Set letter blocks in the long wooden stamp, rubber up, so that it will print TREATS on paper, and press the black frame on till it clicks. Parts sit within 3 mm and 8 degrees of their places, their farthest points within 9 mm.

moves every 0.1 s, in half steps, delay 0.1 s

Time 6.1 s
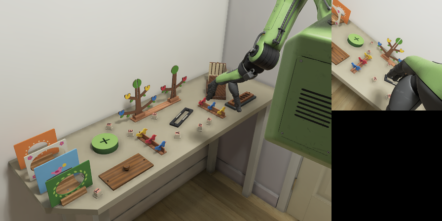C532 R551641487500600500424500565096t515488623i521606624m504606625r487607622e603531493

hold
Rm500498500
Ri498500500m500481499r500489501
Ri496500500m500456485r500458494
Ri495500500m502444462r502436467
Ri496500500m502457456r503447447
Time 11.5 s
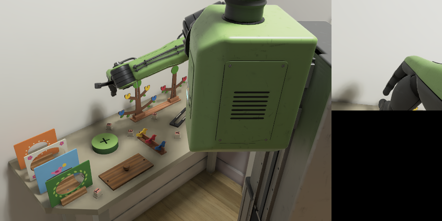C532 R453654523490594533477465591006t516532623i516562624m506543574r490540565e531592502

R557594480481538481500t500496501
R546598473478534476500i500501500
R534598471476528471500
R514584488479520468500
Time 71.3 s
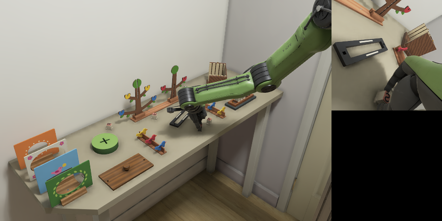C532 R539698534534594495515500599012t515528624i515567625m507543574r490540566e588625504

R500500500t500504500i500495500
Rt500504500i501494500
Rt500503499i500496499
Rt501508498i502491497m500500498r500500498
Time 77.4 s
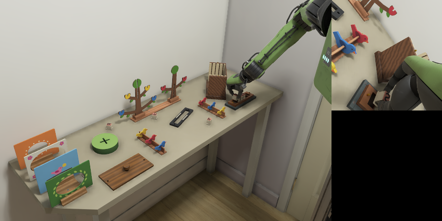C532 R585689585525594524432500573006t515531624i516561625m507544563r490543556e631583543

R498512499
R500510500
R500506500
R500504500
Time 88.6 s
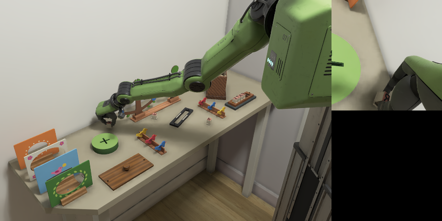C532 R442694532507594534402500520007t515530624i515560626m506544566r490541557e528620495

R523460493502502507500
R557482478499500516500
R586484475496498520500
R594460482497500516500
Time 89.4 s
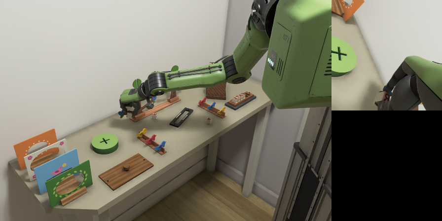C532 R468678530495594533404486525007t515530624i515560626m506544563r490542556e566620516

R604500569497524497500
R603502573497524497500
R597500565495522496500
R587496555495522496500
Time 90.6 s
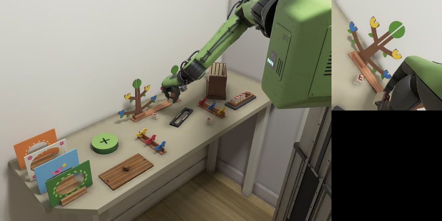C532 R508676554507596526416492554007t515530625i515560626m507545562r490543556e576579543

B498500484
B496500466
R504500501 B494500449
B492500438
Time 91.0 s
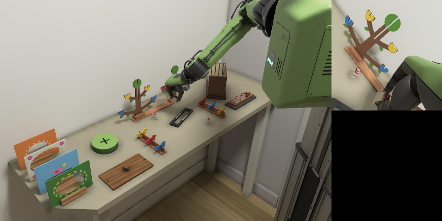C532 R515676557509596526418492557007t515530625i515560626m507545562r490543556e583579543

R504498501 B491501432
R502498501 B491501432
B492500438
B493500449
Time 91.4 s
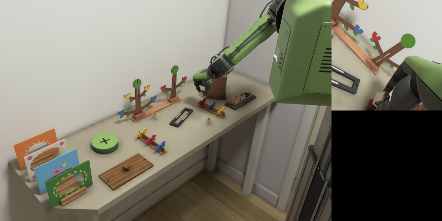C532 R547676570514596523431492572007t515530625i515560626m507545562r490543556e610578544

R496500499 B495500462
R496500499 B497500480
R496500499
R494500498
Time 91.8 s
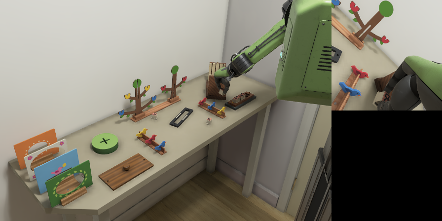C532 R567676575516596522440492580007t515530625i515560626m507545562r490543556e626579541

hold
hold
hold
R504500501t503515495
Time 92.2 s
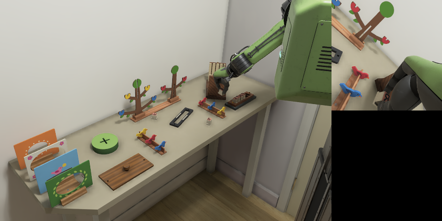C532 R566676575516596522440492579007t515530625i515560626m507545562r490543556e626579541

R516506509499500496500
R535510522500498494500
R557516537499498489500
R577518548499498485500
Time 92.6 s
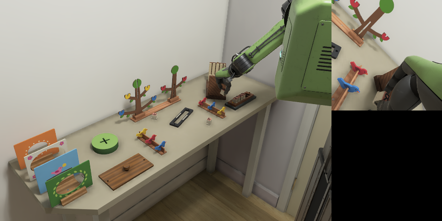C532 R570678577518596522439494579007t516530624i515560626m507545562r490543556e626578541

R591514556497498482500
R594510562497496482500
R582516566497494491500
R566524563499494497500
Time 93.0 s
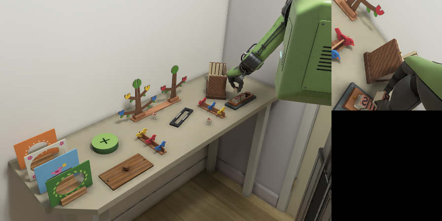C532 R588681589529593521437502578007t517530624i515560626m507545562r490543556e624571544

R549526545499494504500t500515496
R534524526499494504500
R515514511499496502500
R503506503
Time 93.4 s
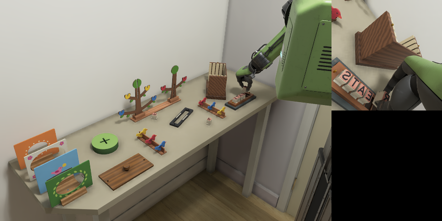C532 R600686599527594520434503575007t516530624i515560626m507545562r490543556e630580539

hold
hold
R500506500500496500500
R500512500500494500500
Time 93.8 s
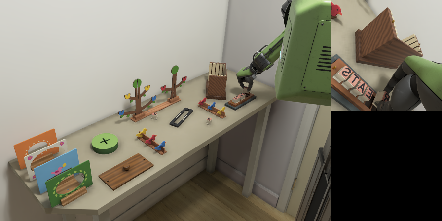C532 R600687599527594521433503574007t516530624i515560626m507545562r490543556e631581538

R500518500501496503500
R501520498501498503500
R499518497
R498514499502500501500
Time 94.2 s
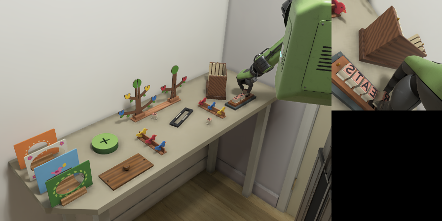C532 R600690599526594522431502572007t516530624i515560626m507545562r490543556e632586535

R500510500502500501500
R500506500
R500506500
R500506500
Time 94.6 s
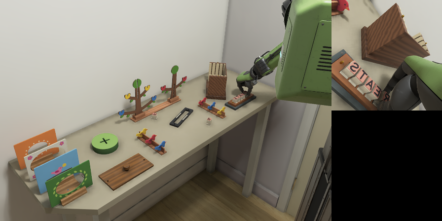C532 R600693599525594523430501572007t516530624i515560626m507545562r490543556e632590533

R500506500
R498504499
R498502499500500500500
hold
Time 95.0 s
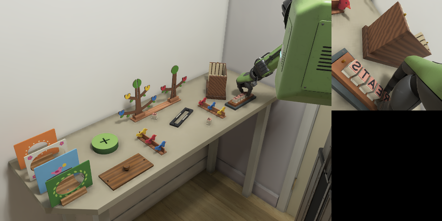C532 R600694599525594523430501572007t516530624i515560626m507545562r490543556e632592532

hold
Rt500508498i501492498
Rt501500500i500499500
Rt500498500i500501500
Rt500497500i500502500
Rt500497500i500504500
Rt500493500i499510499m500500502r500499502
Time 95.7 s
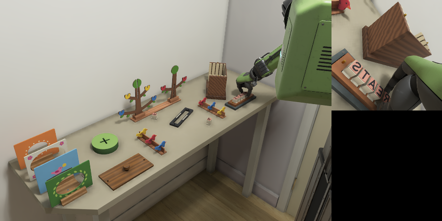C532 R600694599525594523430501572010t515528625i515562626m507545562r490543556e632592532

Rt500495500i500508499m500497504r500499505
R500500500t500498500m500499506r500499505
Ri500501500m500500506r500499505
Rm500500506r500499505
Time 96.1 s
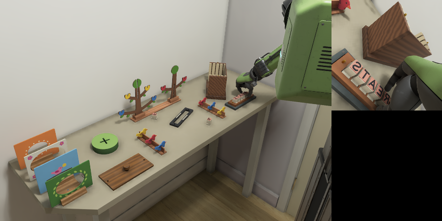C532 R600694599525594523430501572019t515523625i515570625m507543566r490542560e632592532

R500496500m500500506r500499505
R500486500i500499500m500500502r500499504
R500476500498500499500m500500502r500499502
R500470500497500497500
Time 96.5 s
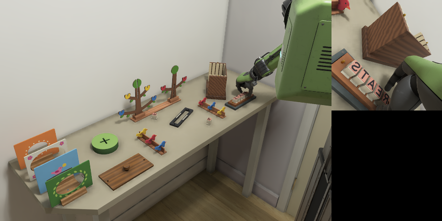C532 R600693599525594523431501572018t515524625i515570625m507543573r490541565e632591533

R502466501497502495500t500499500i500501500m500500502
R503460505497504495500
R494466492497510497500
R479480462498518499500
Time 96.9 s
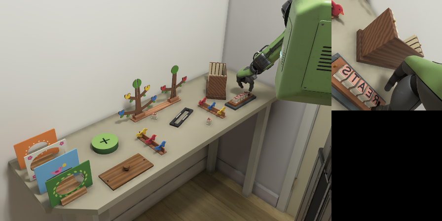C532 R600686600528594521432504573019t515523625i515571625m507543574r490540566e630580539

R466492435503528505500
R459500420506536514500
R459502426508540520500
R462500442509542524500
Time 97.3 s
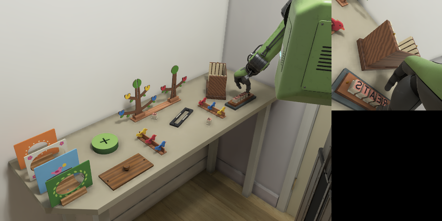C532 R594684588527595516447500585019t515523625i515571625m507544574r490540566e628574542

R465498459509544526500
R466498468509544526500
R467498473507544525500
R467498473507544525500
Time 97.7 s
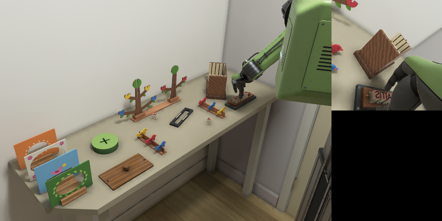C532 R585683578515598516478488597019t515523625i515571625m507544574r490540566e632583536

R465498472505544525500
R463500471505544525500
R462500469502546526500
R459498464502546526500
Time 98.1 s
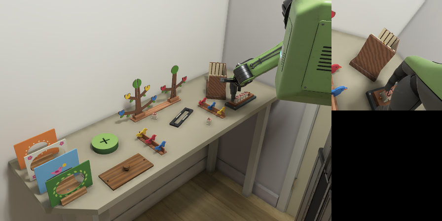C532 R577683572501599517513483598019t515523625i515571625m507544574r490540566e633596529

R456496461500544525500
R451494455498544525500
R448494452497544522500
R447492449495544522500
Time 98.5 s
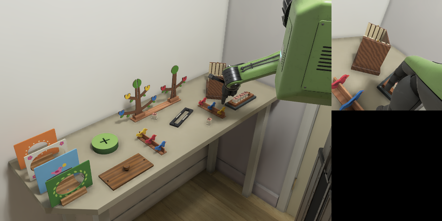C532 R568682564489598519548489587019t515523625i515571625m507544574r490540566e628609522

R450490453496538520500
R458490459495530515500
R473494472497518510500
R487498488499508504500
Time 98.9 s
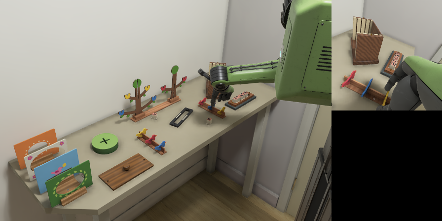C532 R557680554480596520571500570019t515523625i515571625m507544574r490540566e620619515

hold
hold
hold
B500500503
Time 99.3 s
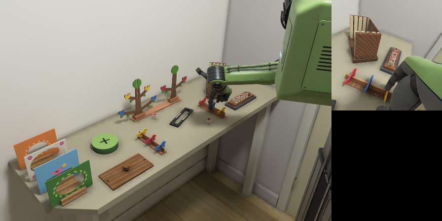C532 R555680552479596520574502567019t515523625i515571625m507544574r490540566e618621514

B502500512
R500500500 B503500525
R496500501500500500500 B505500539
B506500550
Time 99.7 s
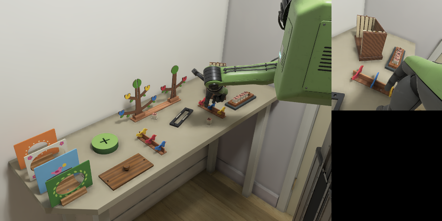C532 R548680550478596519570502571019t515523625i515571625m507544574r490540566e614621515

B508500560
B509501568
B510501574
R499500497 B510501576
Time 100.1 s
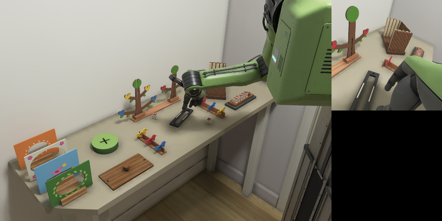C532 R522680539475596514556502583019t515523625i515571625m507544574r490540566e595621516

B510501577
B509501577
B509501573
B509501566
